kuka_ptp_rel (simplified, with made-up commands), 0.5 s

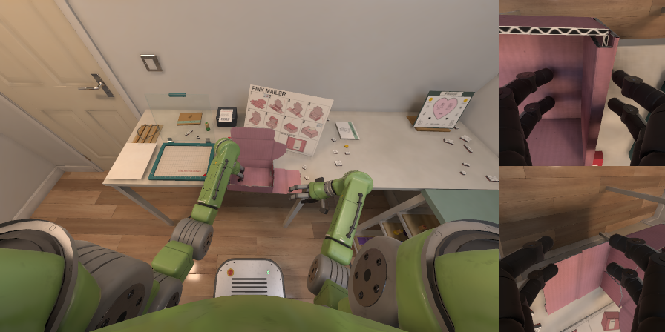R joints 29 -33 63 72 88 -136 -58, 412 -215 49, 17 56 -81, -5 83 56, 61, tips 19 -39 147, 18 38 147, -18 38 146, -18 -38 147. L joints -16 -5 48 63 36 -120 -38, 534 91 23, 16 3 -99, 6 100 4, 64, tips 18 41 147, 18 -39 147, -18 -41 147, -18 40 147. Torso joints 743. Base. Head 0 56. Camera 101 -1 739, 57 0 -82, 0 -100 0

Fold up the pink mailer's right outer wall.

R: PTP_REL {A1 -1.45, A2 8.69, A3 -8.46, A4 -5.34, A5 -5.37, A6 7.79, A7 -7.25}
L: GRIP(72.1)
L: SET_index({index_x 0.0, index_y -1.3, index_z 0.2})
